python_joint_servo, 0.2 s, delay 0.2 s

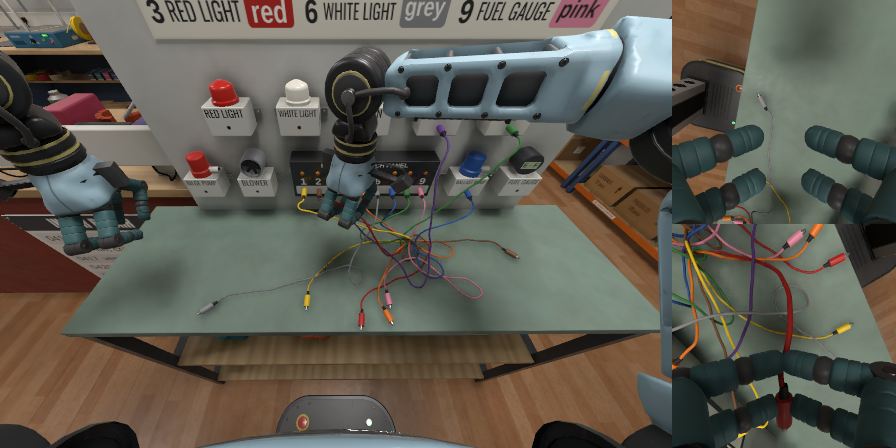R joints 125 20 -108 96 -57 82 101, 426 -24 195, 0 1 -100, -85 53 1, 0, tips 19 -6 108, 19 6 108, -19 11 108, -19 -11 108. L joints 122 80 -95 120 -71 110 59, 362 328 221, 0 0 -100, 96 27 0, 25, tips 19 21 109, 19 -21 109, -19 -21 109, -19 21 109. Torso joints 644. Base. Head 0 48. Camera 132 1 502, 67 0 -75, 0 -100 0
right.servo_j([2.185, 0.346, -1.882, 1.682, -1.003, 1.432, 1.762])
right.gripper.move(0.000)
right.move_thumb(0.019, -0.006, 0.108)
right.move_index(0.019, 0.006, 0.108)
right.move_middle(-0.019, 0.011, 0.108)
right.move_ring(-0.019, -0.011, 0.108)
left.servo_j([2.136, 1.395, -1.662, 2.096, -1.241, 1.916, 1.027])
left.gripper.move(0.025)
left.move_thumb(0.019, 0.021, 0.109)
left.move_index(0.019, -0.021, 0.109)
left.move_middle(-0.019, -0.021, 0.109)
left.move_ring(-0.019, 0.021, 0.109)
torso.move(0.644)
base.move(0.000, 0.000, 0.000)
head.move(-0.001, 0.838)

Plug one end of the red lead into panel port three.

right.servo_j([2.157, 0.175, -2.010, 1.468, -0.974, 1.342, 2.373])
right.move_thumb(0.019, 0.001, 0.103)
right.move_index(0.019, -0.004, 0.100)
right.move_middle(-0.019, 0.000, 0.100)
right.move_ring(-0.019, 0.000, 0.100)
left.servo_j([2.136, 1.394, -1.662, 2.096, -1.240, 1.916, 1.028])
left.gripper.move(0.026)
left.move_thumb(0.019, 0.022, 0.109)
head.move(-0.003, 0.837)
